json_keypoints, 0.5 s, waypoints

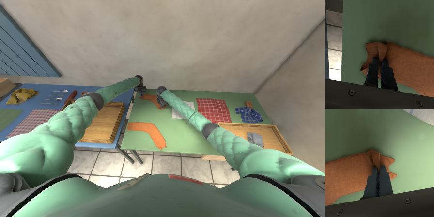R 819 9 816, 0 0 -100, -88 -48 0, 3. L 972 226 816, 0 0 -100, -8 -100 0, 7. Base. Head 0 52. Camera 142 2 1667, 61 0 -79, 0 -100 0
{"right": {"points": [819.5, 8.8, 936.0, 829.5, 14.1, 816.0, 808.9, 2.9, 816.1]}, "left": {"points": [972.6, 226.2, 936.4, 971.0, 213.0, 816.4, 973.1, 239.7, 816.4]}, "base": [0.0, 0.0, 0.000], "head": [0.000, 0.907]}

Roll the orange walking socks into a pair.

{"right": {"points": [807.7, 9.1, 992.9, 817.6, 14.5, 872.9, 797.7, 3.4, 873.0]}, "left": {"points": [960.1, 226.5, 994.2, 959.2, 215.4, 874.2, 960.7, 237.2, 874.2]}, "base": [0.3, 0.6, 0.000]}
